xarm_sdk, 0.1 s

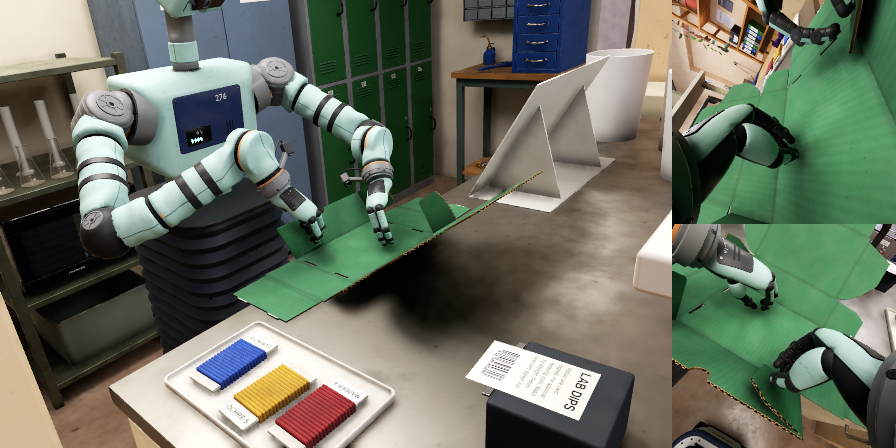R 476 -66 42, -24 39 -89, 96 -2 -26, 7, tips 13 30 104, 18 49 105, 4 49 105. L 583 31 17, 31 -1 -95, -53 83 -18, 6, tips 13 -31 104, 18 -50 106, 3 -49 105. Base. Camera 1175 -693 456, -65 65 -39, 73 68 -9
right.set_servo_cartesian([476.2, -65.6, 41.9, -163.5, -21.6, 82.6])
right.set_gripper_position(70)
right.move_thumb(12.9, 29.9, 104.4)
right.move_index(17.6, 48.8, 104.8)
right.move_middle(3.5, 49.4, 105.1)
left.set_servo_cartesian([582.8, 31.1, 17.2, -169.3, 14.7, -144.9])
left.set_gripper_position(64)
left.move_thumb(12.8, -30.6, 104.2)
left.move_index(18.0, -49.5, 105.6)
left.move_middle(3.4, -48.9, 105.2)
base.move(0.0, 0.0, 0.0)

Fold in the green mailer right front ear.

right.set_servo_cartesian([484.2, -78.5, 53.0, -166.6, -23.3, 83.8])
right.set_gripper_position(78)
right.move_thumb(13.2, 29.2, 104.2)
right.move_index(17.7, 49.6, 105.5)
right.move_middle(3.6, 49.8, 105.7)
left.set_servo_cartesian([583.4, 31.8, 9.4, -169.5, 14.5, -144.8])
left.set_gripper_position(174)
left.move_thumb(18.5, -20.8, 106.4)
left.move_index(18.3, -48.8, 105.9)
left.move_middle(3.4, -49.1, 105.3)
base.move(-0.2, 0.0, 0.0)
